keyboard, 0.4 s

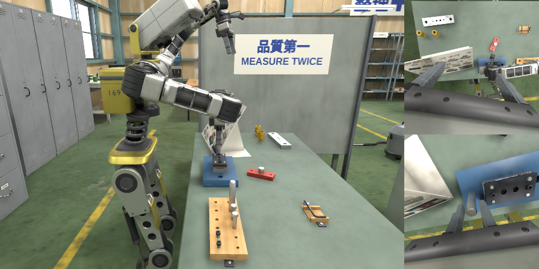R 76 390 1135, -1 100 0, -1 0 -100, 32. L 136 -10 1255, 28 96 -8, -28 0 -96, 110. Base. Camera 509, 0 30 95, 100 0 0

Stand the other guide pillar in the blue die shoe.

R> r37 s13
